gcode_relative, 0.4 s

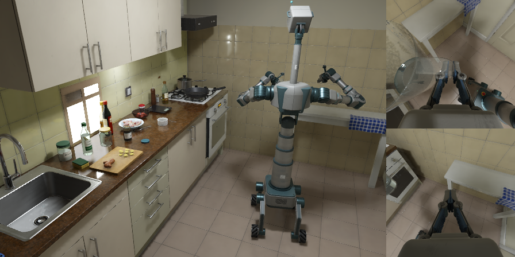R 519 -303 1199, 83 17 -52, 20 -98 0, 0. L 498 3 1114, 40 -64 -66, -87 -49 -6, 8. Base. Camera -2318 366 1892, 91 16 -40, 17 -99 0

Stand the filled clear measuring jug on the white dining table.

T1 G91 G1 X1.4 Y-0.5 Z-0.6 A0.0 B0.0 C0.0 S0.3
T2 G91 G1 X1.2 Y-0.7 Z-0.5 A0.0 B0.0 C0.0 S0.0
M100 (base) 60.5 -33.2 -2.3
